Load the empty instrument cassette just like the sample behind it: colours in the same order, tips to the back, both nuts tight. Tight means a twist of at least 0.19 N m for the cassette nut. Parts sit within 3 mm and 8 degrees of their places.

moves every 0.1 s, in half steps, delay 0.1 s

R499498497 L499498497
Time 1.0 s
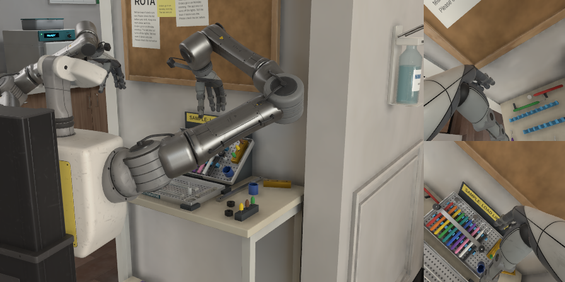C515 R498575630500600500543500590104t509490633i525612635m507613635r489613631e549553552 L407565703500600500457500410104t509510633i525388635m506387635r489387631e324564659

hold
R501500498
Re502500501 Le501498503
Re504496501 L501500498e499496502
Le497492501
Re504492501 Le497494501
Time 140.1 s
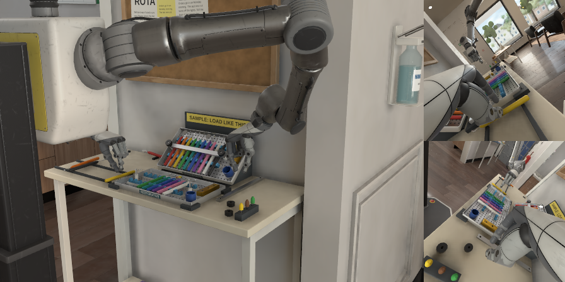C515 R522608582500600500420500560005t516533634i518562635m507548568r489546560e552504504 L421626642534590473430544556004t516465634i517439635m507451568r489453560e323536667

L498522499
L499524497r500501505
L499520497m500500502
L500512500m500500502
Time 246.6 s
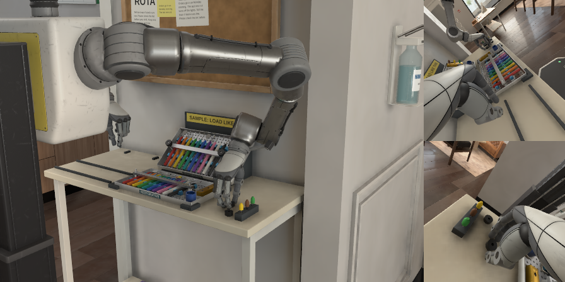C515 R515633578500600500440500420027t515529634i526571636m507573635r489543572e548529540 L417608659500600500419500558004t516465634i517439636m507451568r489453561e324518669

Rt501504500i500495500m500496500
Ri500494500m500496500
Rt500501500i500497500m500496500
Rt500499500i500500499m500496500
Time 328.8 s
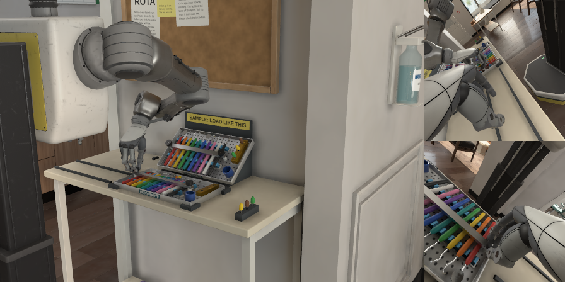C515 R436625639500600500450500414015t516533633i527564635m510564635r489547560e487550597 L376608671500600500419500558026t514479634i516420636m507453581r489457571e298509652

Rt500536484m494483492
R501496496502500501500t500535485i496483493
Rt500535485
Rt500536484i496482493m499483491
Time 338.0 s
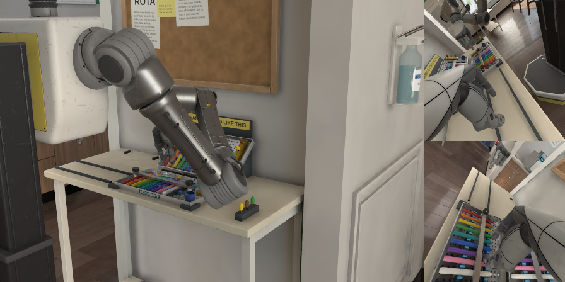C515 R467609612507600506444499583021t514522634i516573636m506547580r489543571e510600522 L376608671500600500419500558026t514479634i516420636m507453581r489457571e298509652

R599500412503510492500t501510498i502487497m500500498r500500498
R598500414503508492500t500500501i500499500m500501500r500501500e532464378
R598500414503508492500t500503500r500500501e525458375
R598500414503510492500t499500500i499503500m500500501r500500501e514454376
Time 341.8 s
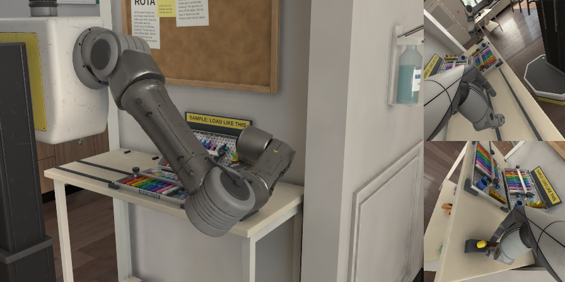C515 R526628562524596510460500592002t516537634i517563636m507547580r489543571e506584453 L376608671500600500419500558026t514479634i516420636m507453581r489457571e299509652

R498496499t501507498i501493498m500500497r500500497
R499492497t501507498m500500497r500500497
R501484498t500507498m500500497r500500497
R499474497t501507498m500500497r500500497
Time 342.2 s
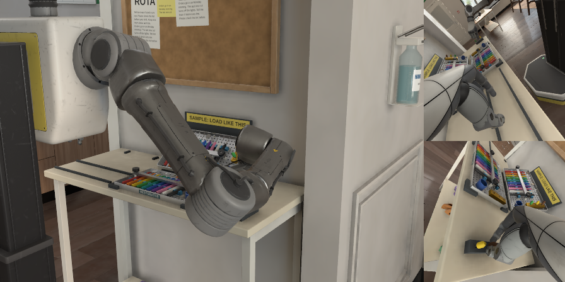C515 R526627562524596510460500592000t517538634i518562636m507547575r489543567e506583453 L376608671500600500419500558026t514479634i516420636m507453581r489457571e299509652

R498458499t500507498m500500497r500501497
R495458509
R488474521t500507498m500501497r500501498
R475492546
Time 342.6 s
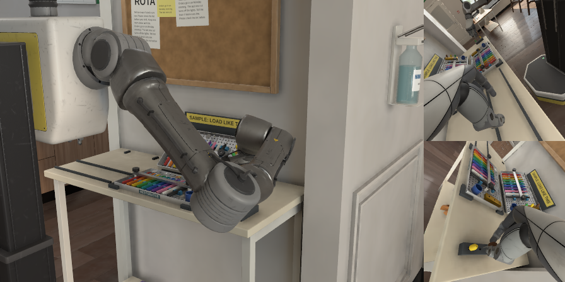C515 R525620562524596510460500592000t517538634i518562636m507547572r489544563e509581453 L376608671500600500419500558026t514479634i516420636m507453581r489457571e299509652

R462498573t500507498r500501499
R452498595
R446498606e522544612
R445496610
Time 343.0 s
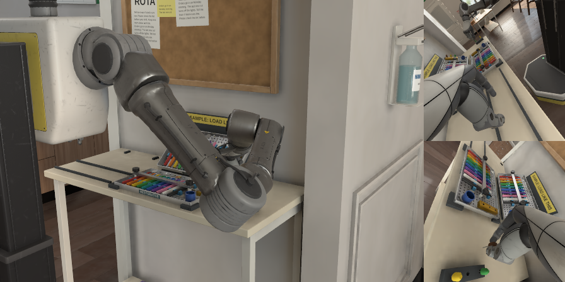C515 R519619576524597510460501592001t517538634i518562636m507548570r489545562e513588467 L376608671500600500419500558026t514479634i516420636m507453581r489457571e299509652

R443496609
R448496600
R453496587
R466500562
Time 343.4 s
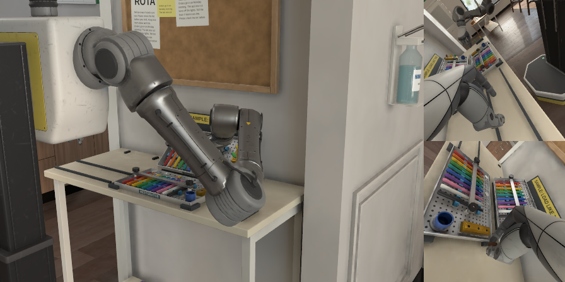C515 R507619599524597510460501592001t517538634i518562636m507548570r489545562e515596492 L376608671500600500419500558026t514479634i516420636m507453581r489457571e299509652

R479508535
R492510512
hold
hold
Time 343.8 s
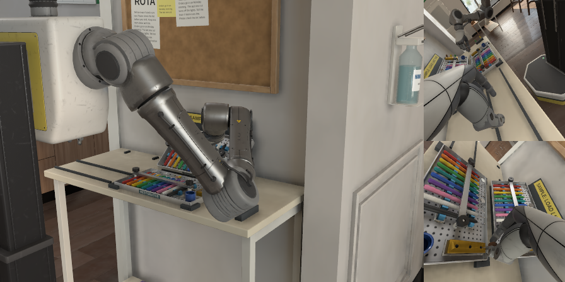C515 R502621609524597510460501592001t517538634i518562636m507548570r489545562e513599502 L376608671500600500419500558026t514479634i516420636m507453581r489457571e298509652

hold
hold
R500504500504500501500
R502506501506500502500
R503510499
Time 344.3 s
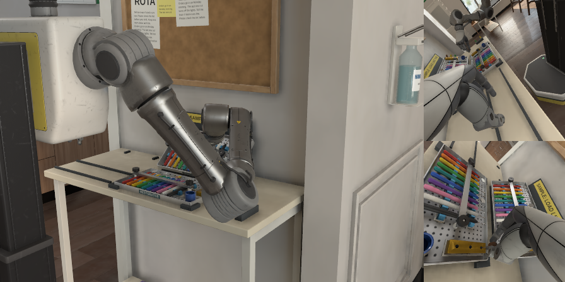C515 R502621609524596511460500592001t517538634i518562636m507548570r489545562e512600502 L376608671500600500419500558026t514479634i516420636m507453581r489457571e298509652

R501512498
R499516497
R499520497
R501518496
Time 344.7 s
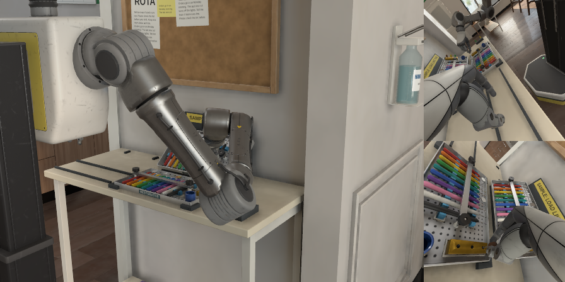C515 R503624610523596512460498592001t517538634i518562636m507548570r489545562e511600500 L376608671500600500419500558026t514479634i516420636m507453581r489457571e298509652

R501512498502500501500
hold
hold
hold
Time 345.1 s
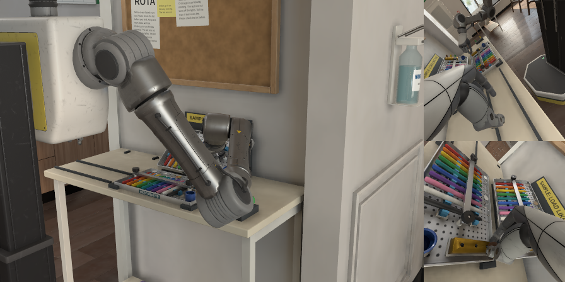C515 R502627610523596513460497592001t517538634i518562636m507548570r489545562e509601499 L376608671500600500419500558026t514479634i516420636m507453581r489457571e298509652

Rt500503499i500497499
Rt500499500i500499500
Ri500501500
Ri500501500
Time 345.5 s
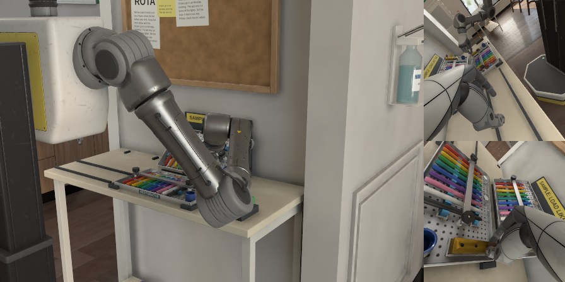C515 R502627610523596513460497592002t516537634i517562636m507548570r489545562e509601499 L376608671500600500419500558026t514479634i516420636m507453581r489457571e298509652

Rt500499500i500502500
hold
Rt499495500i499505500m500500501
Rt499495500i499507500m500499505r500499504
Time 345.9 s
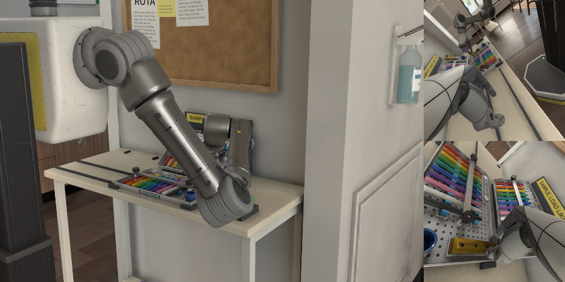C515 R502627610523596513460497592004t516536634i518564636m507548570r489545562e509601499 L376608671500600500419500558026t514479634i516420636m507453581r489457571e298509652

Rm500500505r500499506
Rm500501504r500498507
Rm500501504r500499505
Rm500500502
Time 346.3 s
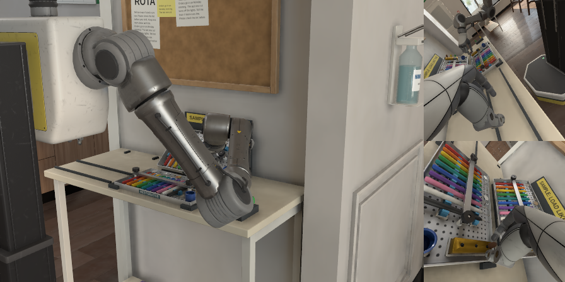C515 R502627610523596513460497592012t515531634i517571636m507548575r490544569e509601499 L376608671500600500419500558026t514479634i516420636m507453581r489457571e298509652

R501492496m500500502r500500502
R501482496m500500502e513492505
R501464496
R502446494
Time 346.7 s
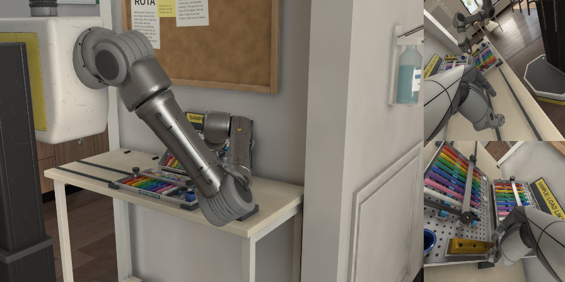C515 R503624609523596513460497592013t515531634i517571636m507548578r489543571e510601499 L376608671500600500419500558026t514479634i516420636m507453581r489457571e298509652

R514446479500498500500m500499501
R528466457
R549486428500494500500m500499501
R563496404500488500500
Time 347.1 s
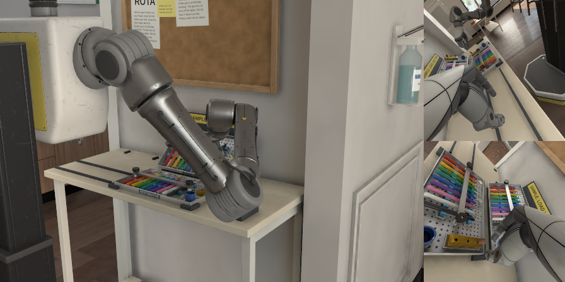C515 R506616604523596513459497591012t515531634i517571636m507547579r489543571e515597498 L376609671500600500419500558026t514479634i516420636m507453581r489457571e298509652

R576500387498474499500
R580502380496458499500
R580502386496448499500
R571504400498446499500
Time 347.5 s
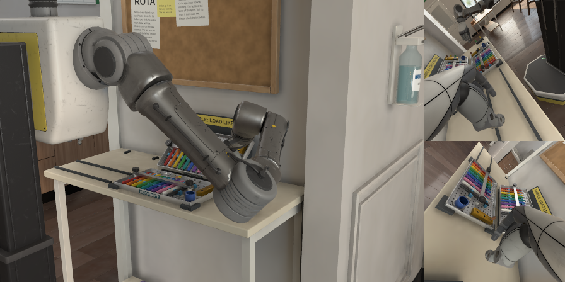C515 R521615581521596517440499580012t515531634i517571636m507547580r489543571e519587475 L376608671500600500419500558026t514479634i516420636m507453581r489457571e298509652

R554512426498454499500
R531520454498470499500
R514520477498484499500
R503512491
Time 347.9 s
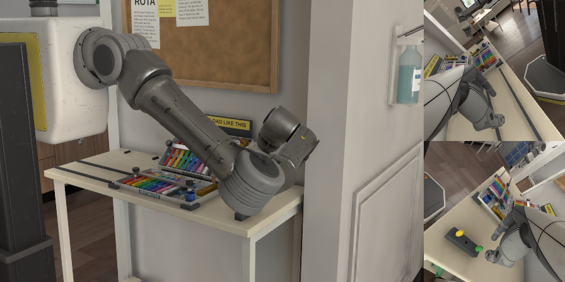C515 R530618568515596522420499560012t515531634i517571636m507547580r489543571e521578465 L376608671500600500419500558026t514479634i516420636m507453581r489457571e298509652

hold
hold
R501498498
R501502498
R499510497
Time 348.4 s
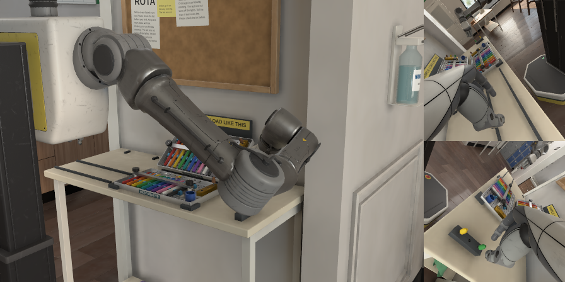C515 R531619568515596522419500559012t515531634i517571636m507547580r489543571e521578465 L376608671500600500419500558026t514479634i516420636m507453581r489457571e298509652

R499518497500502500500
R499522497
R499524497
R497526497
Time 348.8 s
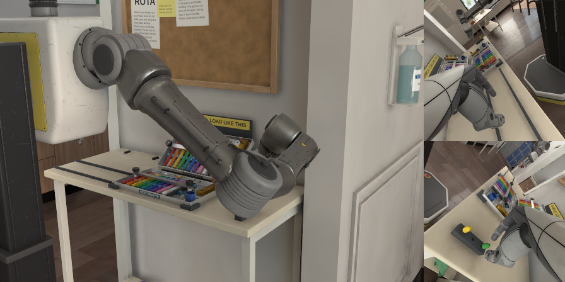C515 R531623568516596521420500560012t515531634i517571636m507547580r489543571e520580465 L376608671500600500419500558026t514479634i516420636m507453581r489457571e298509652

R499524497
R499518497
hold
hold
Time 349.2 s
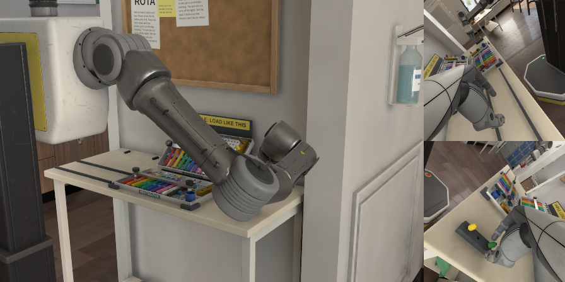C515 R531628567515596521420500560012t515531634i517571636m507547580r489543571e518581465 L376608671500600500419500558026t514479634i516420636m507453581r489457571e298509652

R500498500
hold
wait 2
Rt500502500i500497500
Rt501505500i500494500
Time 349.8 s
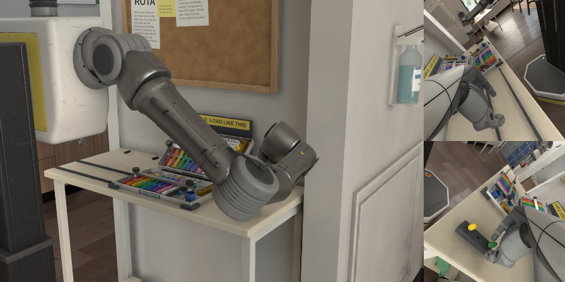C515 R531628568516596521420500560012t515531634i517571636m507547580r489543571e518582465 L376608671500600500419500558026t514479634i516420636m507453581r489457571e298509652

Ri500494500
R499500497t501504500i501494500
Rt501504500i501494500
Ri501494500
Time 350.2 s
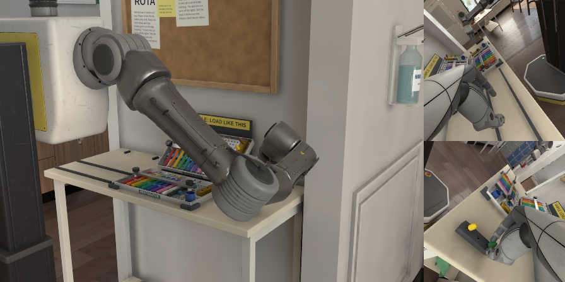C515 R531628568516596521420500560003t516536634i517564636m507547580r489543571e518582465 L376608671500600500419500558026t514479634i516420636m507453581r489457571e298509652

Rt500499500i500496499
Rt500504499i500494498m500500499r500500499
Rt501508498i501493497m500500496r500500497
R501496498t501509498
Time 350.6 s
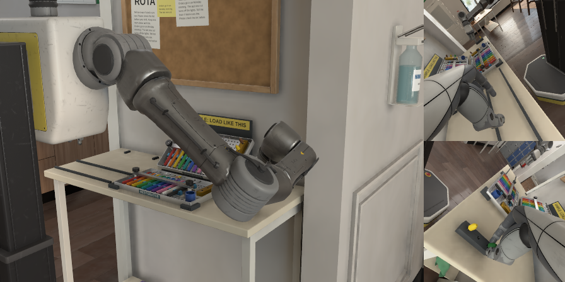C515 R531628568516596521420500560002t516536634i517561636m507547579r489543571e518582465 L376608671500600500419500558026t514479634i516420636m507453581r489457571e298509652

R501492498t501509498i501493498m500500497r500500497
R499486497t501508498i501492498m500500497r500500497
R499478497t500507498m500500497r500500497
R498464499t500507498m500500497r500500497
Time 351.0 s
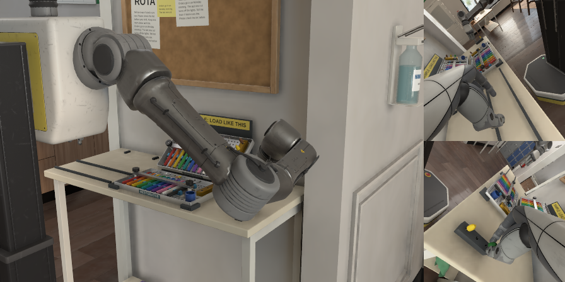C515 R531626568516596521420500560001t516538634i517561636m507547575r490543567e519581465 L376608671500600500419500558026t514479634i516420636m507453581r489457571e298509652

R495456502t500507498m500500497r500501497
R478468515
R457486532t500507498m500501497r500501498e505516529
R430496554e501530547
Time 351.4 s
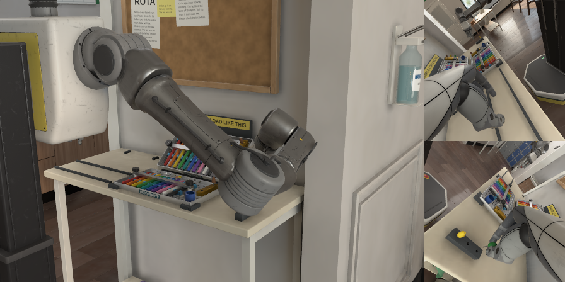C515 R526619571516596521420500560001t516537634i517561636m507548571r489544563e521580467 L376608671500600500419500558026t514479634i516420636m507453581r489457571e298509652

R410498570t500507498r499501499e501538564
R398496579e500540578
R396498580t500508498e496542585
R403496572e491538586
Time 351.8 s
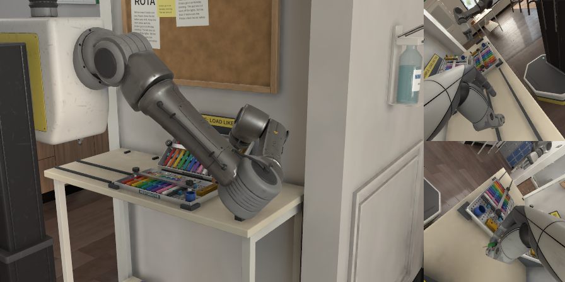C515 R507619587516596521420501560001t516537634i517561636m507548570r489545562e521588482 L376608671500600500419500558026t514479634i516420636m507453581r489457571e298509652

R418498560
R444504540
R472510520
R490508505
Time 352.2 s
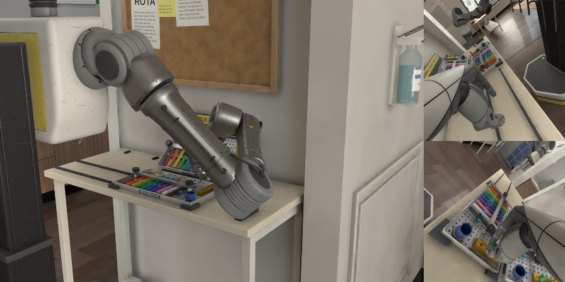C515 R495620596516596521420501560001t516537635i517561636m507548570r489545562e519592492 L376608671500600500419500558026t514479634i516420636m507453581r489457571e298509652

Rt500508497
R501500496t500508497
Rt500507498
Rt500507498
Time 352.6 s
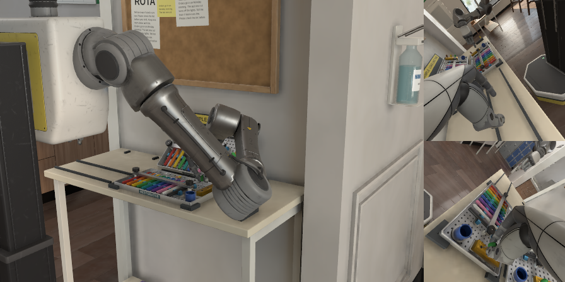C515 R494621597516596521420500560001t516537634i517561636m507548570r489545562e519593493 L376608671500600500419500558026t514479634i516420636m507453581r489457571e298509652

Rt500507498
R501500498t500508498
R498502499t500508498
Rt500508498
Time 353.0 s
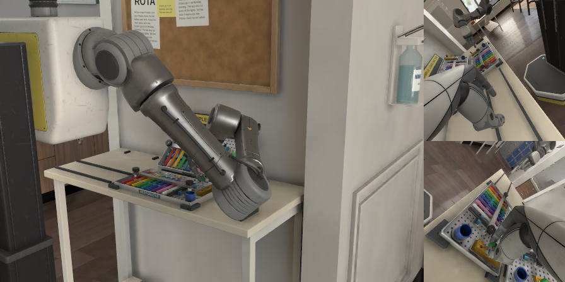C515 R494621597516596521420500560001t516537634i517561636m507548570r489545562e519593493 L376608671500600500419500558026t514479634i516420636m507453581r489457571e298509652

R497502501t500508498
Rt500508498
Rt500508498
Rt500508498
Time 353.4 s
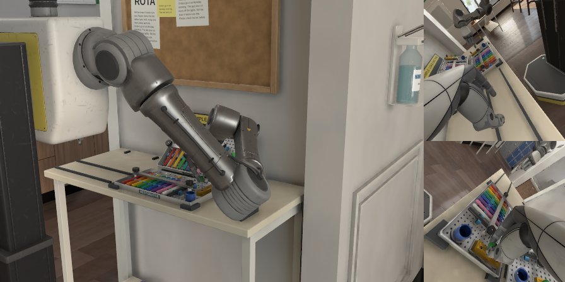C515 R494622597516596521420500560001t516537634i517561636m507548570r489545562e518594493 L376608671500600500419500558026t514479634i516420636m507453581r489457571e298509652

Rt500508498
Rt500508498
R499500497t500508498
R499502497t500508498
R499506496t500508498
R499510496t500508498
R499516497t500508498
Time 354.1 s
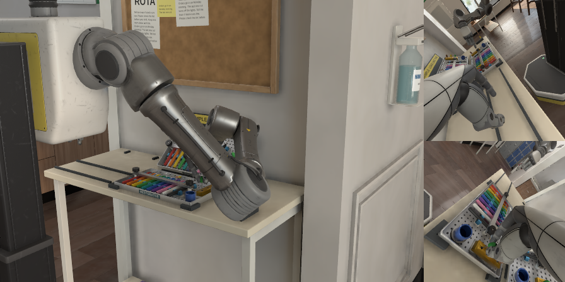C515 R493622597516596521420500560001t516537634i517561636m507548570r489545562e518594493 L376608671500600500419500558026t514479634i516420636m507453581r489457571e298509652

R501518498t500508498
R501516498t500508497
R501512498t500508497
Rt499507498
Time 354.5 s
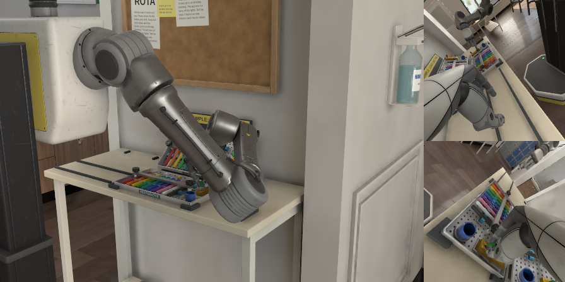C515 R493626597516596521420500560001t516537634i517561636m507548570r489545562e517595492 L376608671500600500419500558026t514479634i516420636m507453581r489457571e298509652

R499502496t499507498
Rt499507498
Rt499508498
R501498498t499508498
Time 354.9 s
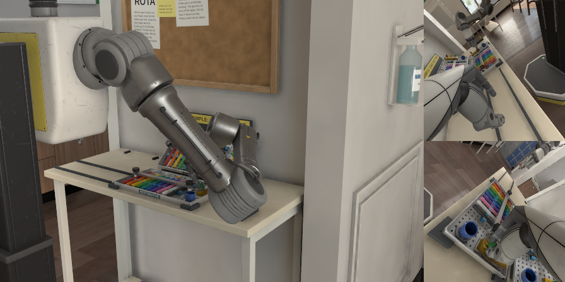C515 R493627597516596521420500560001t516537634i517561636m507548570r489545562e516595492 L376608671500600500419500558026t514479634i516420636m507453581r489457571e298509652

Rt500504499i501496499
Rt500499500i500499500
Ri500501500
Rt500499500
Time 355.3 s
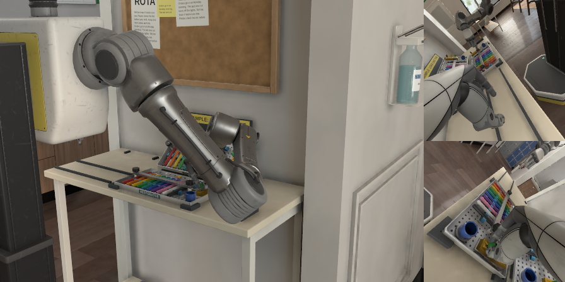C515 R493627597516596521420500560002t516536634i517561636m507548570r489545562e516595492 L376608671500600500419500558026t514479634i516420636m507453581r489457571e298509652

Rt500499500i500501500
Ri500501500
Rt499496500i499505500m500500501
Rt499494499i499509499m500499505r500499504
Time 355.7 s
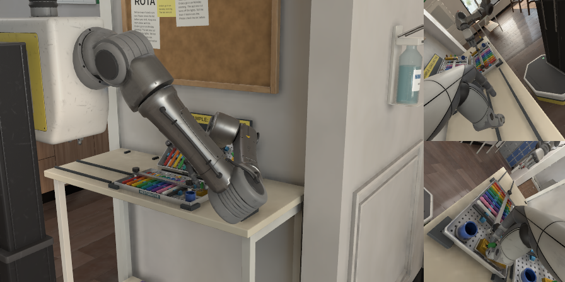C515 R493627597516596521420500560004t516535634i517562636m507548570r489545562e516595492 L376608671500600500419500558026t514479634i516420636m507453581r489457571e298509652

Rt499495500m500500505r500499506
Rt500498500i500504500m499501504r501498507
Rt500501500m499501504r501499505
Ri499502500m500500502
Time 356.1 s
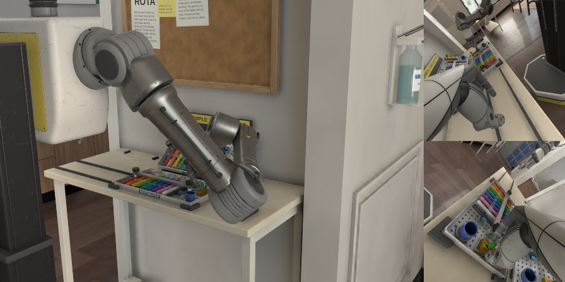C515 R494627597516596521420500560013t515529634i517569635m507548575r489544568e516595492 L376608671500600500419500558026t514479634i516420636m507453581r489457571e298509652

R499492497i499502500m500500502r500500502
R499482497m500500502
R501464496
R505446493
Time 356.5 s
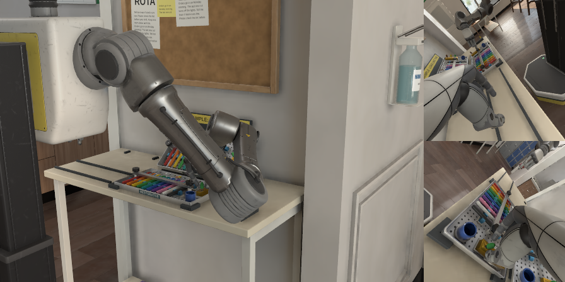C515 R493625597516596521420500560013t515531634i516571635m507548577r489543571e517595492 L376608671500600500419500558026t514479634i516420636m507453581r489457571e298509652

R514446479i500499500m500499501
R530466456m500499501
R549488426m500499501
R564496402
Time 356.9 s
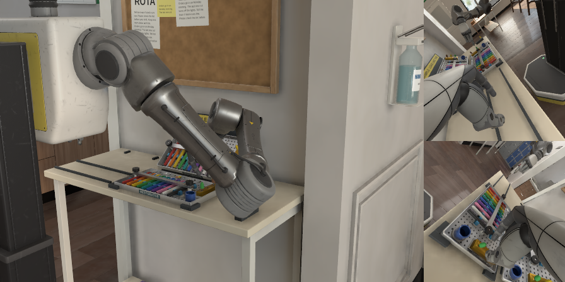C515 R496616593516596521420500560012t515531634i516571636m507548579r489543571e521591490 L376609671500600500419500558026t514479634i516420636m507453581r489457571e298509652

R573500388m500500501
R579502384
R574504390
R567504400498500499500e477458416
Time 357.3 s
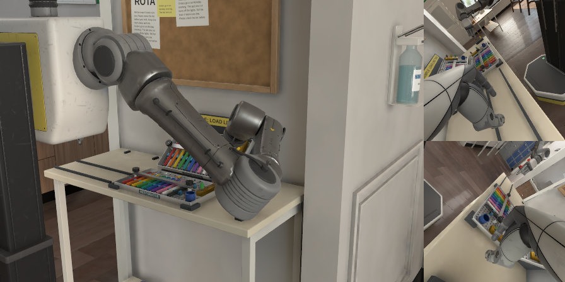C515 R510615572515596522420499560012t515531634i516571636m507547580r489543571e519581466 L376608671500600500419500558026t514479634i516420636m507453581r489457571e298509652

R552510423
R532520452
R516522478
hold
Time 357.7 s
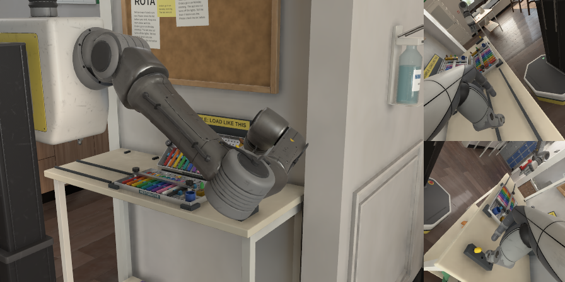C515 R521617556515596522420499559012t515531634i516570636m507547580r489543571e515575452 L376608671500600500419500558026t514479634i516420636m507453581r489457571e298509652

hold
R499500497
hold
R499502497
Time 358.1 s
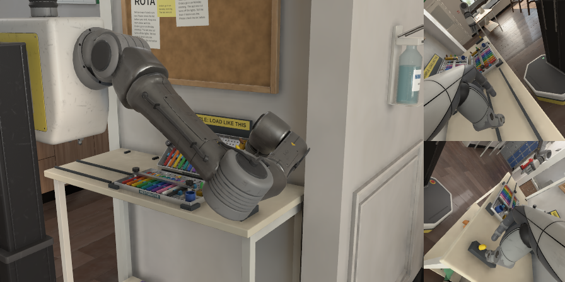C515 R522619555516597521420500560012t515531634i516570636m507547580r489543571e514575452 L376608671500600500419500558026t514479634i516420636m507453581r489457571e299509652

R499508497
R498516499
R498522499
R498526499
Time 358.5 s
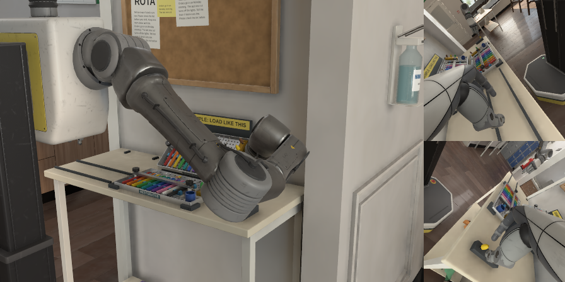C515 R522622555516597521420500559012t515531634i516570636m507547580r489543571e513576452 L376608671500600500419500558026t514479634i516420636m507453581r489457571e298509652

R499528497
R499524497
R499516497
R499508497
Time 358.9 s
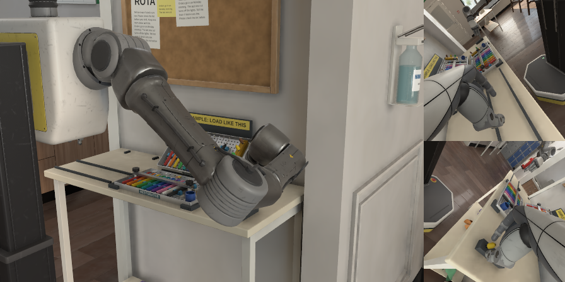C515 R521627555516597521420500559012t515531634i516570636m507547580r489543571e512578452 L376608671500600500419500558026t514479634i516420636m507453581r489457571e298509652

hold
R501500498
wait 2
Rt500502500i500496500
Rt501504500i501494500
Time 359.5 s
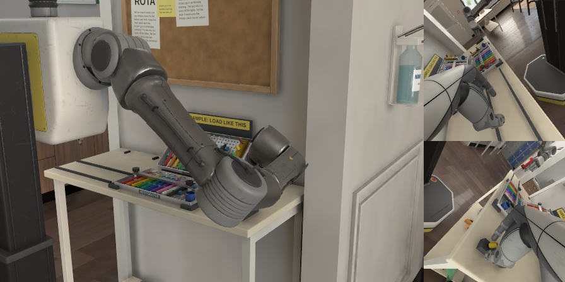C515 R522628555516597521420500560012t515531634i516570636m507547580r489543571e511579452 L376608671500600500419500558026t514479634i516420636m507453581r489457571e298509652

Ri501494500
Rt501503501i501494500
Rt500503501i500494500
Rt500504500i500494500
